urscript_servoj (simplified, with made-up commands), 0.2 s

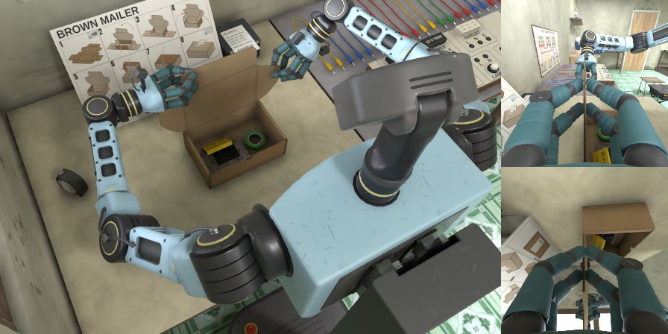R joints 54 42 -50 74 101 -78 -159, 556 -165 162, 2 69 -73, -100 4 1, 0, tips 18 -5 131, 19 8 130, -19 6 131, -19 -9 131. L joints 42 28 -31 65 128 -77 5, 561 81 259, 1 -100 -1, -100 -1 1, 0, tips 19 7 130, 19 -6 131, -19 -6 131, -19 7 131. Torso joints 758. Base. Camera -136 338 1098, 43 -27 -86, -48 -88 3
right: servoj([0.9352, 0.7324, -0.8697, 1.2908, 1.7633, -1.3634, -2.7673])
right: rq_move(255)
right: set_thumb([0.018, -0.005, 0.131])
right: set_index([0.019, 0.008, 0.130])
right: set_middle([-0.019, 0.006, 0.131])
right: set_ring([-0.019, -0.009, 0.131])
left: servoj([0.7307, 0.4847, -0.5363, 1.1414, 2.2410, -1.3408, 0.0939])
left: rq_move(255)
left: set_thumb([0.019, 0.007, 0.130])
left: set_index([0.019, -0.006, 0.131])
left: set_middle([-0.019, -0.006, 0.131])
left: set_ring([-0.019, 0.007, 0.131])
set_torso([0.758])
set_base([0.000, 0.000, 0.0000])

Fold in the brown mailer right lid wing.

right: servoj([0.9352, 0.7314, -0.8715, 1.2893, 1.7608, -1.3631, -2.7669])
right: set_thumb([0.018, -0.003, 0.130])
right: set_index([0.019, 0.005, 0.129])
right: set_middle([-0.019, 0.001, 0.129])
right: set_ring([-0.019, -0.004, 0.129])
left: servoj([0.7312, 0.4757, -0.5235, 1.1277, 2.2326, -1.3698, -0.0048])
left: rq_move(254)
left: set_thumb([0.019, -0.013, 0.119])
left: set_index([0.019, 0.023, 0.111])
left: set_middle([-0.019, 0.023, 0.111])
left: set_ring([-0.019, -0.021, 0.112])
set_base([0.000, 0.000, -0.0001])
